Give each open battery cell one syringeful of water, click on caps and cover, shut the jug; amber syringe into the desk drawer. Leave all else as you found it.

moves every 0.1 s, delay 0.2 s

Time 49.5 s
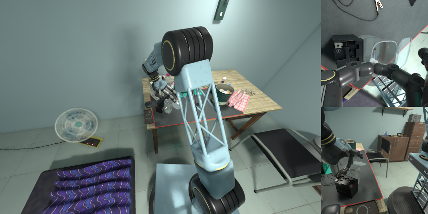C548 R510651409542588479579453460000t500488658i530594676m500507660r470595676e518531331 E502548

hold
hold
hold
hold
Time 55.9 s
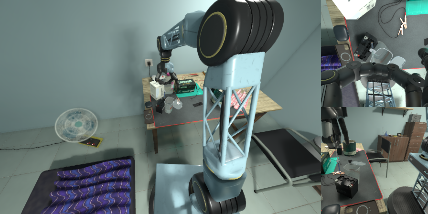C548 R509623418504600497600497505000t500488658i530594676m500506660r470594676e539516316 E502548

R500502500
hold
hold
hold
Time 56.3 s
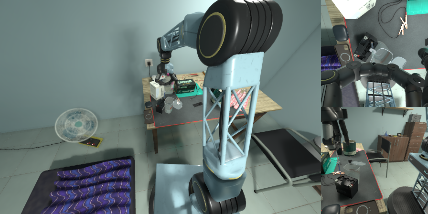C548 R509624418504600497600497505000t500488658i530594676m500506660r470594676e538516316 E502548

R500503500
R500506500e503501503
R500508500
R501508500
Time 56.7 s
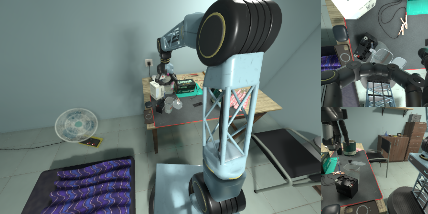C548 R509625418504600497600497505000t500488658i530594676m500506660r470594676e539516316 E502548

R500508499
R500508499
R500508500t500503498m500495497
R500508500i500501500r500501500
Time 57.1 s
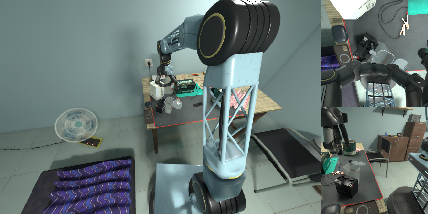C548 R509628418504600497600497505000t500488658i530594676m500506660r470594676e539517317 E502548

R500508500r500502499
R500507500i500502499m500496498r500503499
R500507500t500502499i500506497r500506497
R500507500i500508496r500508496
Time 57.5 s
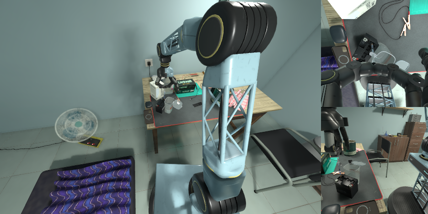C548 R509631418504600497600497505000t500488658i530596676m500506660r470596676e539518318 E502548

R501508500i500508496r500507496
R501508500m500497498r500506497
R500508500i500504498
R500507500
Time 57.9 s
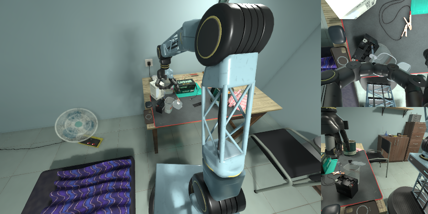C548 R509634418504600497600497505000t500487658i530604672m500506660r470604671e539518319 E502548

R500508500r500501499
R500507500
R500505500
hold
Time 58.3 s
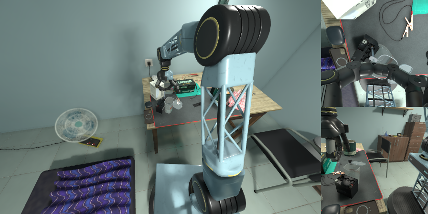C548 R509637418504600497600497505000t500487658i530607670m500507660r470607670e538519320 E502548

hold
hold
hold
hold
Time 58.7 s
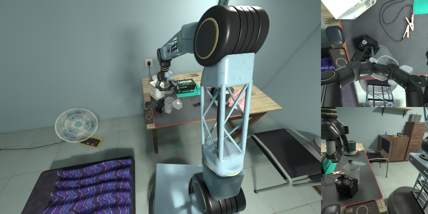C548 R509638418504600497600497505000t500487658i530607670m500507660r470607670e538519321 E502548

R500501500
hold
hold
R500501499
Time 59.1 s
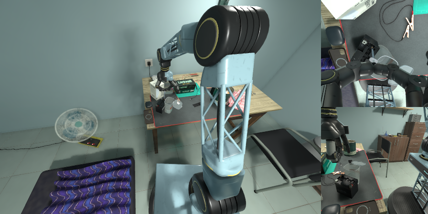C548 R509638418504600497600497505000t500487658i530607670m500507660r470607670e538519321 E502548

hold
R501501500
R501501500
hold
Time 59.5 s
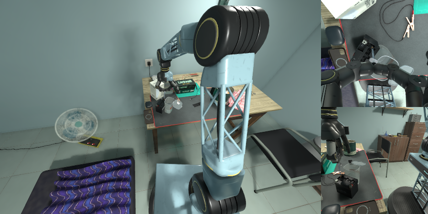C548 R509638418504600497600497505000t500487658i530607670m500507660r470607670e538519321 E502548

R500501500
R500501500
hold
R500499500
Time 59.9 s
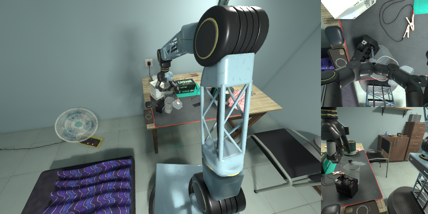C548 R509639418504600497600497505000t500487658i530607670m500507660r470607670e538519321 E502548

hold
hold
hold
hold
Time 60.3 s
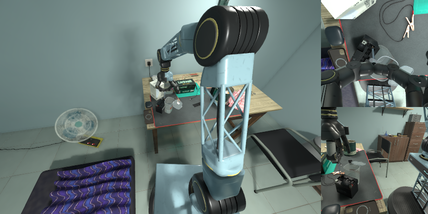C548 R509639418504600497600497505000t500487658i530607670m500507660r470607670e538519321 E502548

hold
R500491500
R499482500
R499472500
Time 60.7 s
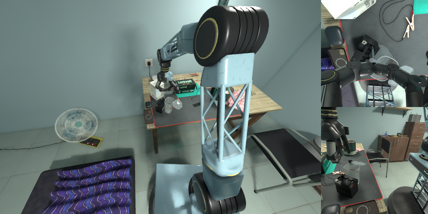C548 R509638418504600497600497505000t500487658i530607670m500507660r470607670e538519320 E502548

R500469499500501500500
R504469494500505500500
R509472486500510499500
R517484475499517499500t500503499m500496498
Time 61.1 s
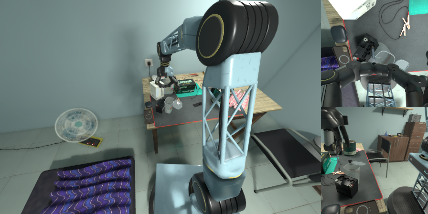C548 R509626418503600497600497503000t500487658i530607670m500507660r470607670e539516316 E502548

R521497468499523498500i500498501m500495498r500498501
R516514472499524495500t500504498i500496502m500494497r500495503
R505526483499522491500i500494503r500494504
R494538495497518486500i500493504m500493496r500493504
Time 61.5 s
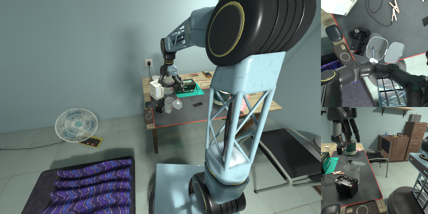C548 R516624407506600496596493474000t500488658i530605671m500507660r470605671e540511306 E502548

R489544502495513483500t500505497i500493503m500492496r500493503
R488542506493507480500i500494503r500494503
R490537507492503480500
R493529506493500483500
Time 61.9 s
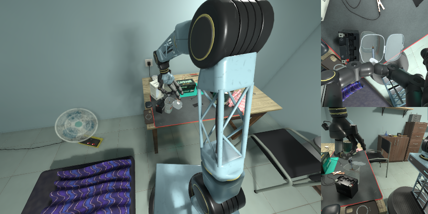C548 R514640406526596487586471457000t500488658i530597675m500506660r470597675e529519318 E502548

R495522504495499489500
R497517502497500494500i500499500r500499500
R498513501
R499509501
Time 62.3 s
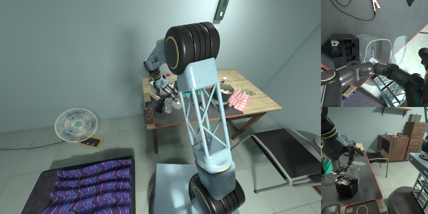C548 R512649408541589479579454460000t500488658i530595676m500506660r470595676e519529329 E502548

hold
hold
hold
hold
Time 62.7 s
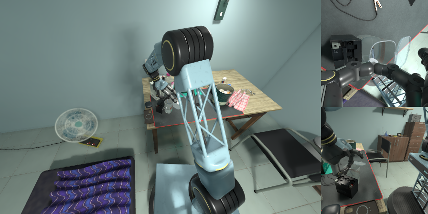C548 R511652408542588479579453460000t500488658i530594676m500506660r470594676e518530330 E502548

R498500501
R496500501500499500500
R496500502
R496499502t500504498m500494497
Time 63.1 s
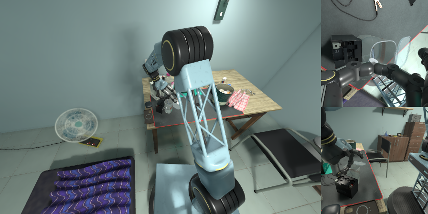C548 R511652408542588479579453460000t500488658i530594676m500506660r470594676e517530330 E502548

R500500500t500502499i500502500m500497499r500502499
R501500499i500506498m500496498r500506498
Ri500507497r500507497
Ri500506497r500506497
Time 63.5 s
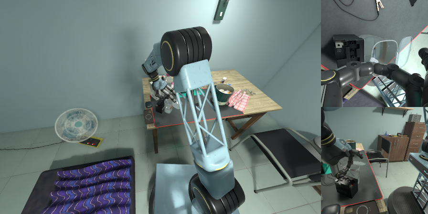C548 R510652408542588479579453460000t500488658i530597675m500507660r470597675e517530330 E502548

Rt500503498i500504497r500504497
Ri500503498r500503498
Ri500503498m500496498r500503498
R499498501r500503499
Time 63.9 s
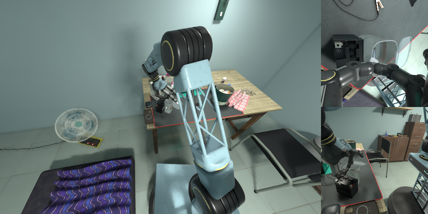C548 R510652408542588479579453460000t500488658i530603672m500507660r470603672e517530330 E502548

R498496502i500502499r500503499
R497494502i500502499
R497494502
R496494502
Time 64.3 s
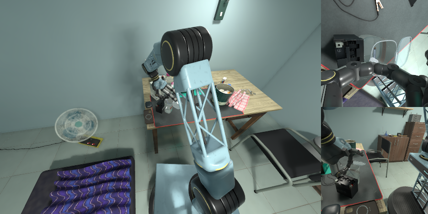C548 R510650409542588479579453460000t500488658i530606671m500507660r470607670e517530330 E502548

R496495502
R496495501
R497494501
R497494502
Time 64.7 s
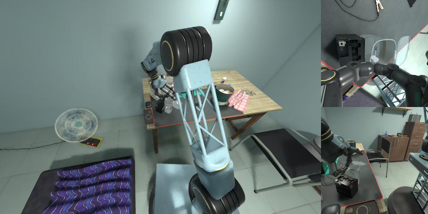C548 R508648409542588479579453460000t500488658i530607670m500507660r470607670e517530330 E502548

R497494502
R496495502
R496494502r500500499
R497494502
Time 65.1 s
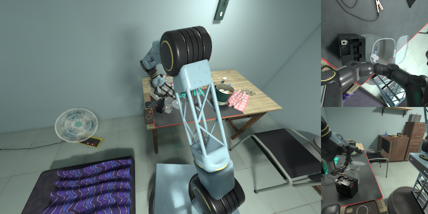C548 R507646410542588479579453460000t500487658i530607670m500507660r470607670e517530330 E502548

R497494502
R497494502
R496495502r500501500
R497495502
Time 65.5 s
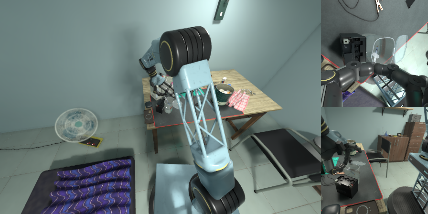C548 R506643411542588479579453460000t500487658i530607670m500507660r470607670e516530330 E502548

R497495502500501500500
R497494502r500499501
R496494502i500499501r500497502
R496494502i500498501
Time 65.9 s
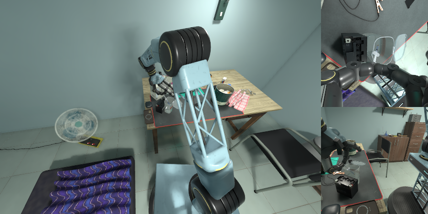C548 R504641412542588479579453460000t500487658i530607670m500507660r470608670e516530330 E502548

R497495502i500497501r500497502
R498497501i500498501
R500498500
R505496498501500502500r500499500
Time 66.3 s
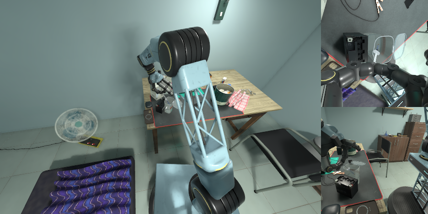C548 R503639412542588479579453460000t500487658i530604672m500507660r470604672e515531330 E502548

R510490495501500504500
R514478491503500507500i500499500
R514467490505500510500
R516458488507499513500m500495497
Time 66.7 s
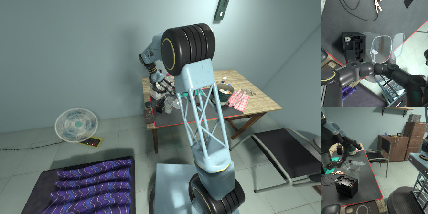C548 R506635410538591480581458459000t500488658i530603672m500507660r470603672e520526325 E502548

R518455489507498515500i500499501r500499501
R518457490505493516500t500504498i500497502m500494497r500496502
R518460494504488516500i500495503m500493496r500494503
R513467500502483514500t500505497i500494503r500494503
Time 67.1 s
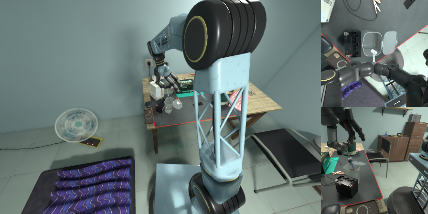C548 R512618407520598490589478460000t500488658i530602673m500507660r470602673e533514309 E502548

R505474505501481512500i500495502m500492496r500496502
R490487514500479507500r500497501
R479497521500478503500i500498501r500498501
R477506522500481500500
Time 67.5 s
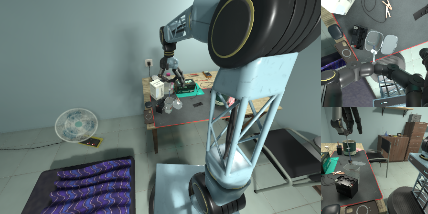C548 R514608408505600496599495484000t500488658i530596676m500507660r470596676e539510303 E502548

R483512516500486500500
R492519508500493500500
R497525502r500499500
R499526500
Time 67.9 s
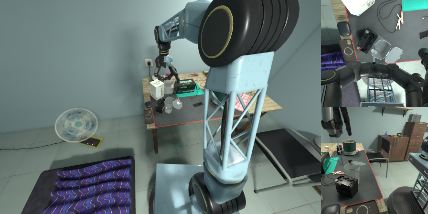C548 R507612415506600496600495505000t500488658i530595676m500506660r470595676e537514311 E502548

R500520500
R501512500
hold
hold
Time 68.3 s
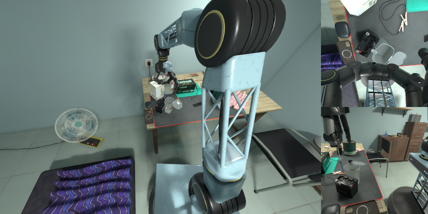C548 R507621415506600496600495505000t500488658i530595676m500506660r470594676e536515313 E502548

hold
hold
R499501499501499504500
R499502498502499507500
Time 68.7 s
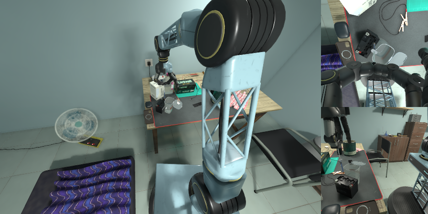C548 R507621415506600496600495505000t500488658i530595676m500506660r470594676e536515313 E502548

R500501499502500506500
hold
hold
hold
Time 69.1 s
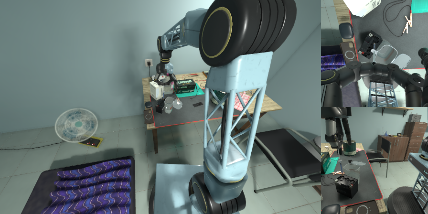C548 R506621415499600499600501505000t500488658i530595676m500506660r470594676e538514311 E502548

hold
R501500499
hold
hold
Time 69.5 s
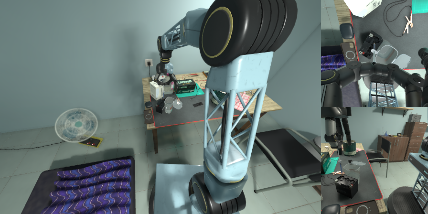C548 R506621415499600499600501505000t500488658i530595676m500506660r470594676e538514311 E502548

hold
hold
R500501499
R500503499
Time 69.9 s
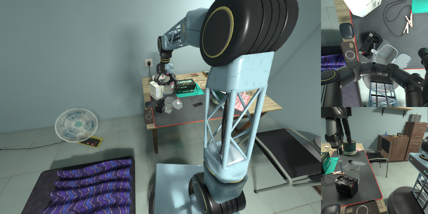C548 R507621415499600499600501505000t500488658i530595676m500506660r470594676e538514311 E502548

R500505500
R500505500
R500505500
R500504500
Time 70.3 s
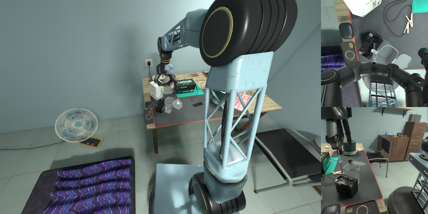C548 R506623415499600499600501505000t500488658i530595676m500506660r470594676e538514311 E502548

hold
hold
hold
R500502499
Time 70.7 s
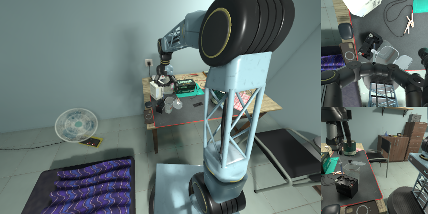C548 R506624415499600499600501505000t500488658i530595676m500506660r470594676e538514311 E502548

R500506500
R500507500
R501507500
R501507500
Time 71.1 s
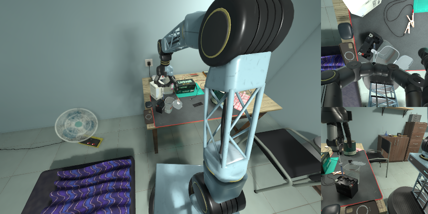C548 R506626415499600498600501505000t500488658i530595676m500506660r470594676e538514312 E502548

R500507500
R500508500
R500507499
R500507500
